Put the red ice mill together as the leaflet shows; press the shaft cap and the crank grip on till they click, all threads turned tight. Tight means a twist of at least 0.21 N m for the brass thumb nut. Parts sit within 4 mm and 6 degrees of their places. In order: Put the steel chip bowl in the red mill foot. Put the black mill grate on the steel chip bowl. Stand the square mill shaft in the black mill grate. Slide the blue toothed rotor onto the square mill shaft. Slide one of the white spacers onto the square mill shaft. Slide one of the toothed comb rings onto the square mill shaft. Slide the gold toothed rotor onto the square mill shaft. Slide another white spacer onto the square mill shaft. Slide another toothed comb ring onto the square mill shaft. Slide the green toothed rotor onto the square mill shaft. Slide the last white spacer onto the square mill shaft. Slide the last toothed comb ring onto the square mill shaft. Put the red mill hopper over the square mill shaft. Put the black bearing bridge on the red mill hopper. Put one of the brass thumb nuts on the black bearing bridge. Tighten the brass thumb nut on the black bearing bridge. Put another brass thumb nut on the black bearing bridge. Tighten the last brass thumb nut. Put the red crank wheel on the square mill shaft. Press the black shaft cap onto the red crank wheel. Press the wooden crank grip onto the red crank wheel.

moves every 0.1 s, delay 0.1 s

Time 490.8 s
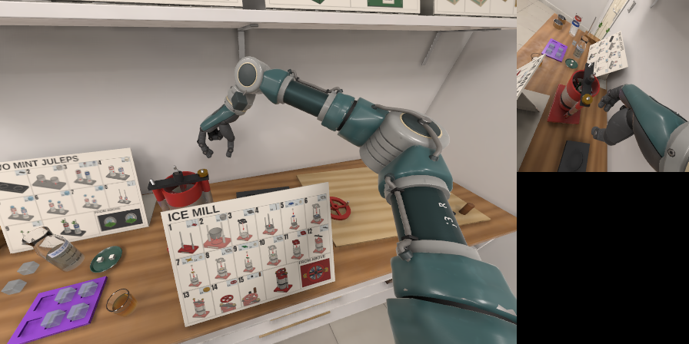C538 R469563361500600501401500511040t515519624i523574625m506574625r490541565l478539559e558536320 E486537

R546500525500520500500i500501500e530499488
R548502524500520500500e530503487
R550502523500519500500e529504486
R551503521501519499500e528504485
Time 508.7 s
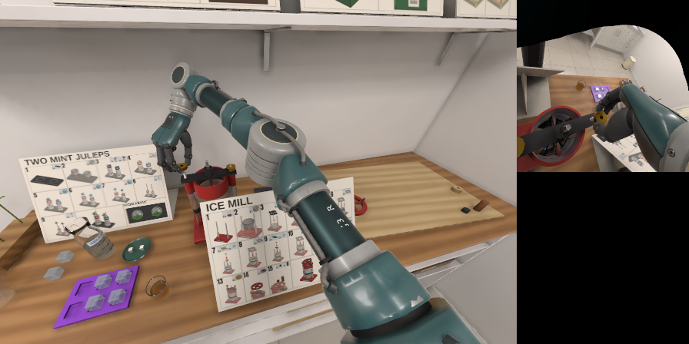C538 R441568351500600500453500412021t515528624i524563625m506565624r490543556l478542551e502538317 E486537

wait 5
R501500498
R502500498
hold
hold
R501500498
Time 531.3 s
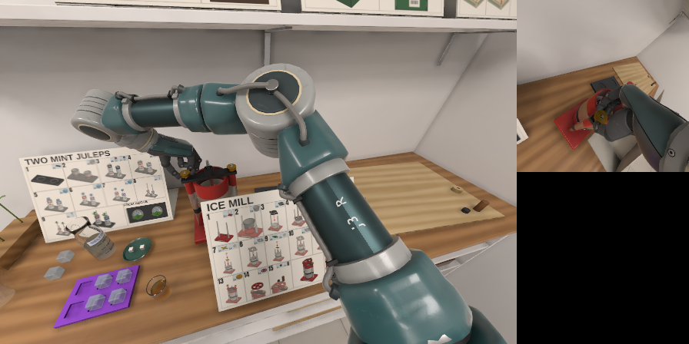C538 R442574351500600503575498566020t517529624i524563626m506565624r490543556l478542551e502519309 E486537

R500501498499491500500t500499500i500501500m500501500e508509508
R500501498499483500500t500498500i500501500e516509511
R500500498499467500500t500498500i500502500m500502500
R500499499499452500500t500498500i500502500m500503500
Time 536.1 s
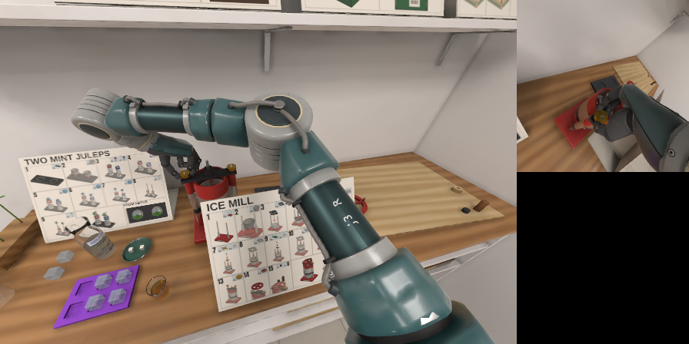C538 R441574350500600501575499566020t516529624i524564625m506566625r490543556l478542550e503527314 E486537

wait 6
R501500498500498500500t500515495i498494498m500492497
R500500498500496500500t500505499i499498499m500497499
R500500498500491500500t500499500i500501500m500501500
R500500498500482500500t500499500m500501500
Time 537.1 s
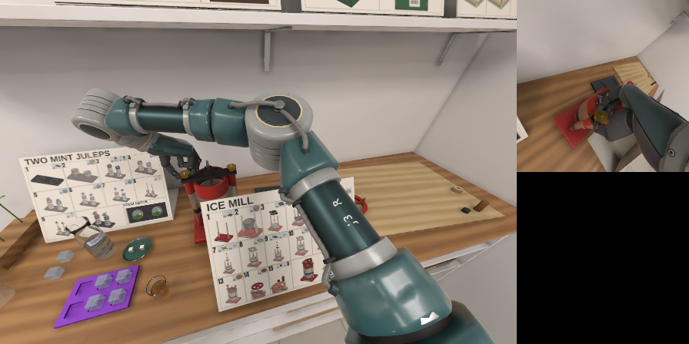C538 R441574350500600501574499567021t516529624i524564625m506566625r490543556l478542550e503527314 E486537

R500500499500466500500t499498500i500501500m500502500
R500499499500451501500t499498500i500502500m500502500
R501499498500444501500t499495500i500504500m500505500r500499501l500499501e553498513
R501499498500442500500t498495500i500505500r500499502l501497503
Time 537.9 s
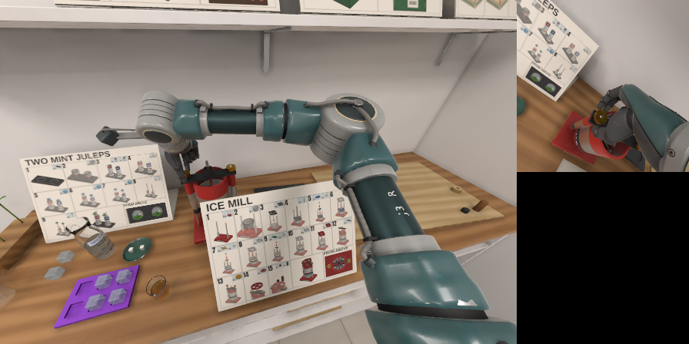C538 R441575350501600500459500591034t515522624i524571625m506572626r490541561l478540554e534530322 E486537

R500499498500447501500l500501503
R500499499500448501500l500500502
R500499500500449501500r500501501
R500500500500450501500r500501501
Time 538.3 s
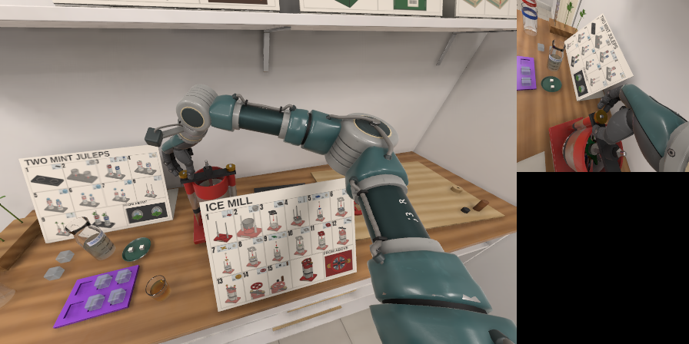C538 R441574350501600501408501539034t515522624i524571625m506572626r490539564l478539559e542540324 E486537

R500500499500449501500r500501501
R500500499500446500500
R499500498500447500500t500504500i499497500m500496500
R499500498500460500500t500505500i499496500m500494500
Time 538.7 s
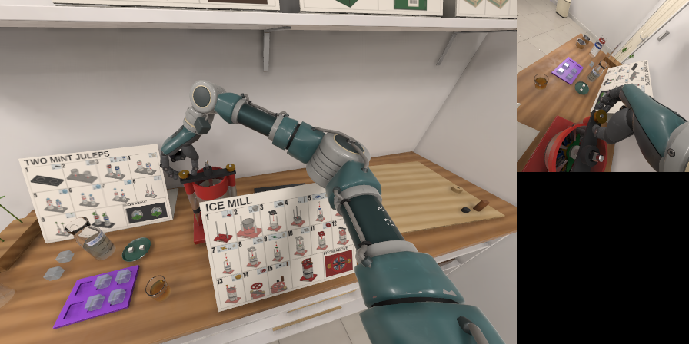C538 R442574350500600501405501469034t515522624i524571625m506572626r490540566l478539559e532549325 E486537

R500500498500476500500t500505500i500496500
R501500499500489500500t500504500i500496500m500494500
Rt500499500i500496500m500497500
R500500498500501499500i500496500m500499499
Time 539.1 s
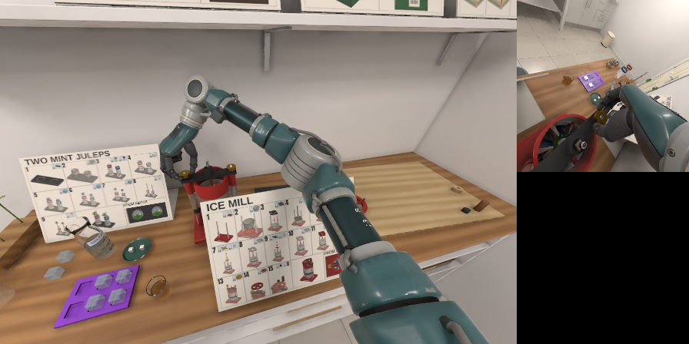C538 R442574350499600501425500434024t515527624i524566625m506567626r490540566l478539559e521550324 E486537

Ri500495500
R500500499t500507498i500498499m500495498
R500500499501503500500t501515496i499495498m500491497r500501498l501501498
R500500499501509500500t502522494i498492497m500487496r500500497
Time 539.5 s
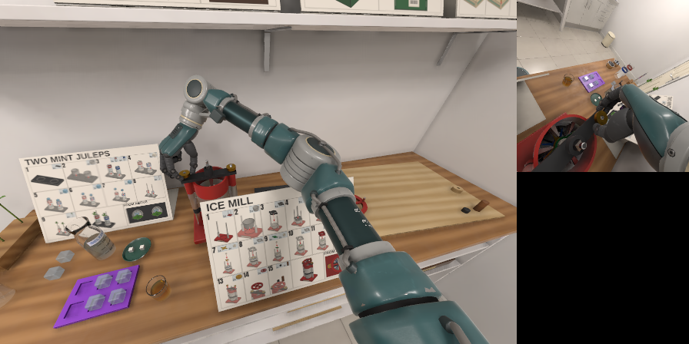C538 R442574350500600501425500434023t515527624i524563626m506566625r490540566l478539559e521550325 E486537

R500499499500520500500t501517496i499493498m500490497r500500497l501501497
R499499499500537500500t501513497i499494499r500500497e535499503
R499499499500550500500t501514496i499493498m499489496r500500497l500500498
R499499499501554500500t501517494i498492497m499488495r500500497l500500498
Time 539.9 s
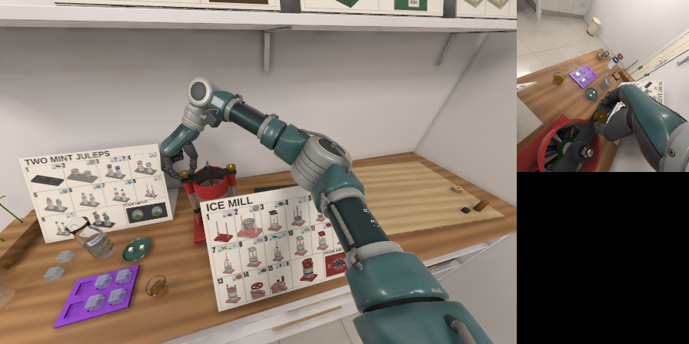C538 R442574350501600501409501458020t516529624i524563625m506566626r490540562l479540556e530550325 E486537

R499499499500552500500t501519494i498491497m499487495r500500497l500500498e530480496
R499499499500551501500l500501498
R499499500501551501500m500487495r500501497l500501498
R499500500501551500500l500501498
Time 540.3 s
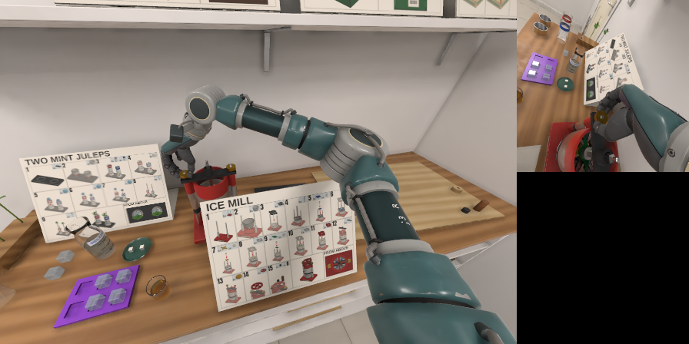C538 R441575350500600500404500529020t516530624i523563625m505566626r490540559l479540554e542543325 E486537

R499500500500552499500e482470494
R499500500500554500500
R499500499501556500500t500519494r499501499l500501499
R499500499500558500500t499513496i499494498m500490496
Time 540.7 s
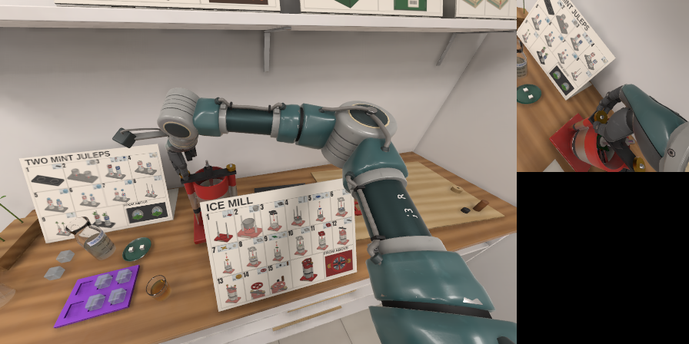C538 R441575350500600500449500586020t516530624i523563625m506565626r490541557l478541552e537532322 E486537

R499500500500558499500t499512496r500501499e447488490
R500501499500558499500r500501499
R500501498500558499500t499515496e445496485
R500501498500551500500
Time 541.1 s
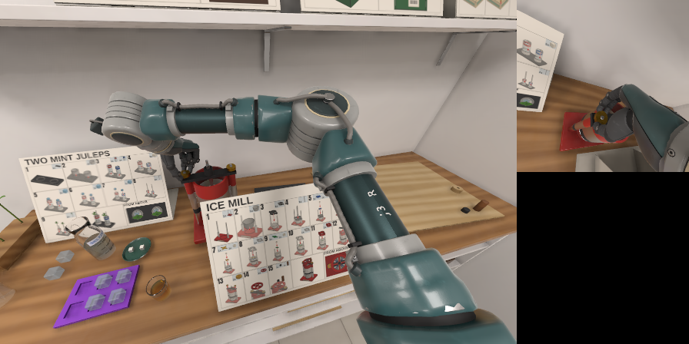C538 R441574351500600501527499596020t516528624i523563625m507565625r490542556l478542551e517527318 E486537

R500500497500536499500t500517495i499494498m499490496
R501501497500520500500t501519494i499493498m499488495
R501501497500508500500t501520494i499492498m499487495
Rt501519494
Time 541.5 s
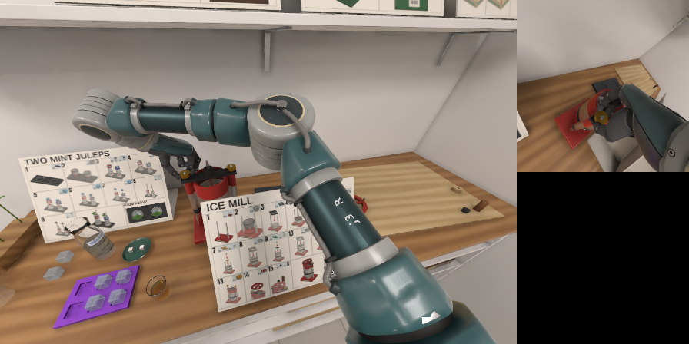C538 R441574350500600502574499568020t515529624i524563625m506565625r490543556l478542551e503528314 E486537

R500500497499500500500
hold
hold
hold
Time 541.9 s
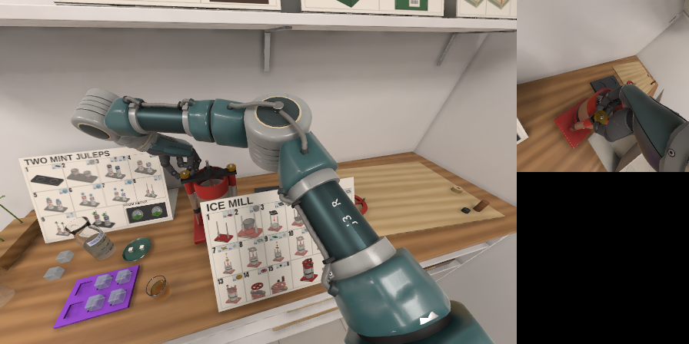C538 R441574350500600502575499566020t516529624i524563625m506565625r490543556l478542551e502528314 E486537

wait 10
Rt499519494
hold
hold
hold
hold
hold
hold
hold
hold
hold
R500501498500498500500t499515495i499494498m500489496
R500500498500496500500t499506499i500498500m500496499
R500500498499490500500t500499500i500501500m500501500e507496501
R500500498499482500500t500499500i500501500
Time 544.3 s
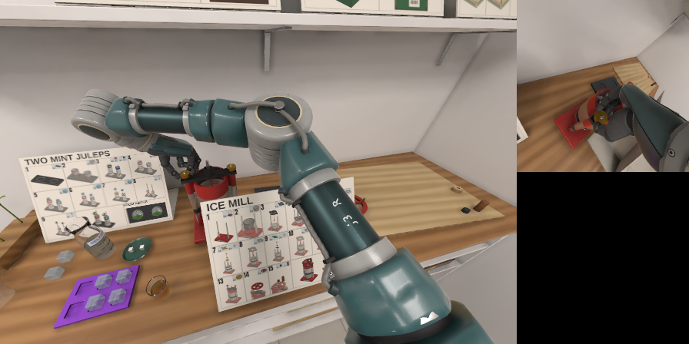C538 R441574351501600502574498568021t516529624i525564625m506566626r490543556l478542551e503528314 E486537

R500500498500466501500t499498500i500502500m500502500
R499500498500451501500t499498500i500502500m500502500
R500499498500443500500t499495500i500505500m500505500r500500501l500500501e552499513
R500499498500442500500t499495500i499505500r500500503l501498503
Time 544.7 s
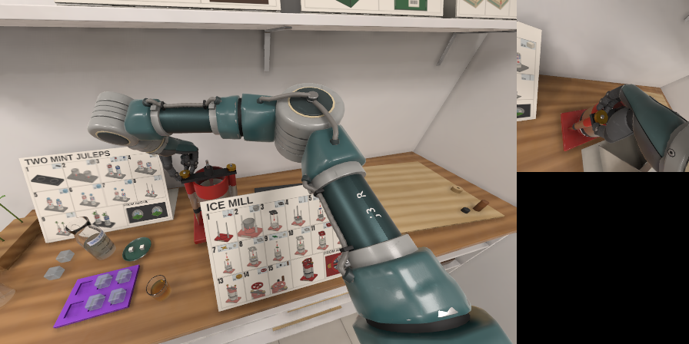C538 R441574350500600501529499596027t516526624i525567626m506569626r490543556l478542551e514525317 E486537

R500499498500442500500t499497500r500497505l501497504e552510510
R500499499500443501500m500500499r500498506l500499503
R500499499500444501500m500499500r500499503l500500502
R500499499500446501500r500500502l500500502e532525506
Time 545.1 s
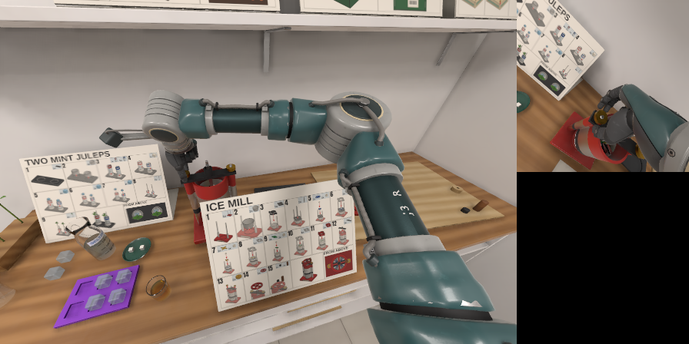C538 R441575350501600501451499587034t515522624i524571626m506572625r490540561l478540555e534529321 E486537

R500499499500448501500r500500502
R500499499500449501500l500500502
R500500499499450500500r500500502
R500500500499450500500r500500502l501500502
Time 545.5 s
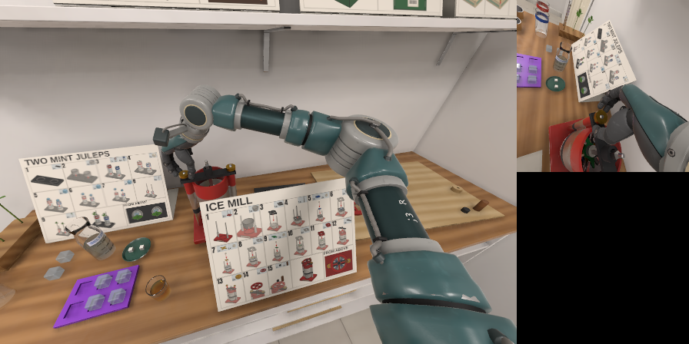C538 R441575350501600502405500531034t515522624i524571626m506571626r490540564l478540557e543539324 E486537

R500500499500448500500r500500502
R500500499500445501500
R500500498500448501500t500503500i500495500m500495500l500499501
R499500498500461500500t500504500i500494500m500494500
